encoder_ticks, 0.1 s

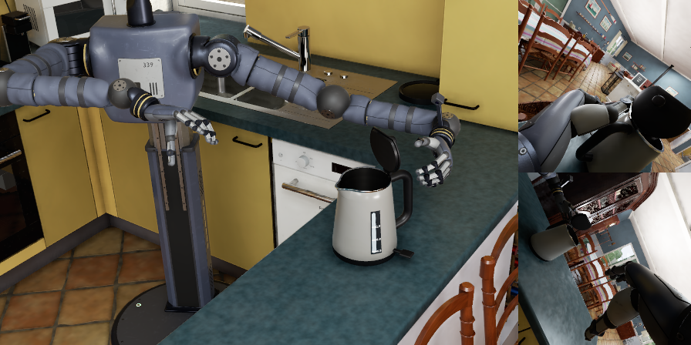R joints 98 10 -92 100 -139 30 -149, 510 220 291, 53 40 -75, 0 88 47, 96, tips 15 -12 123, 21 106 124, 4 106 125, -13 107 122, -28 104 102. L joints 9 64 48 26 111 -87 -13, 389 732 181, 59 -78 -21, -80 -59 -6, 4, tips 80 -53 100, 21 -72 126, 4 -72 125, -13 -72 121, -27 -74 109. Torso joints 772. Camera 1983 594 1040, -87 -13 -48, -12 99 -6
3158,2162,998,3183,467,2391,355,96,15,-12,123,21,106,124,4,106,125,-13,107,122,-28,104,102,2149,2780,2589,2343,3316,1054,1902,4,80,-53,100,21,-72,126,4,-72,125,-13,-72,121,-27,-74,109,772

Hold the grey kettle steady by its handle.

3118,2102,990,3144,399,2353,334,96,15,-12,123,21,106,124,4,106,125,-13,107,122,-28,104,102,2102,2724,2658,2368,3342,1090,1947,0,89,-58,90,21,-71,126,4,-72,125,-13,-72,121,-25,-74,109,772
